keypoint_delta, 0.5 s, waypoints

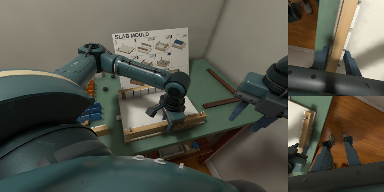R 261 273 173, 0 100 -1, 77 0 -64, 41. L 95 434 262, -1 100 0, -25 0 97, 40. Base. Head 40 46. Camera 485, 0 72 70, 100 0 0

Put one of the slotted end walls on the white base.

R500500500500500500500500500 L488446516500500501500500501
